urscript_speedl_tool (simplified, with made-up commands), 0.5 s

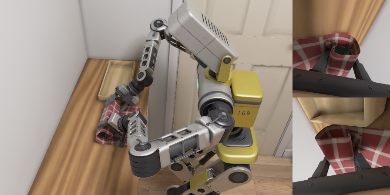R -157 912 1013, -73 63 -25, 67 74 -7, 60. L -172 912 872, -67 63 39, -67 -74 7, 59. Base. Camera 952, 0 64 77, 100 0 0

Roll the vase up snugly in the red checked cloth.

right: speedl(in_tool([-0.011, 0.015, -0.033, -0.43, 0.01, 0.15]), a=5)
right: rq_move(84)
left: speedl(in_tool([-0.010, -0.015, -0.034, 0.45, 0.00, -0.14]), a=5)
left: rq_move(84)
set_base([0.000, 0.000, 0.000])
